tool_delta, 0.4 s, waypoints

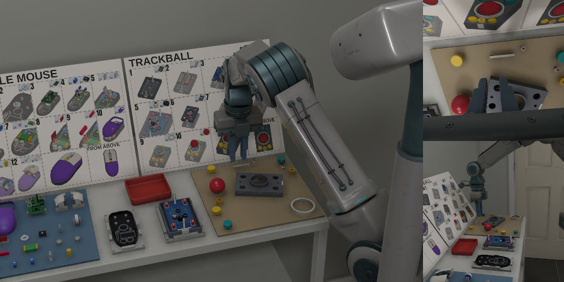R 48 968 1453, 0 100 -1, 97 1 25, 17. Camera 1857, -1 54 84, 100 2 0

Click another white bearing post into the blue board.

R540554512499500526500
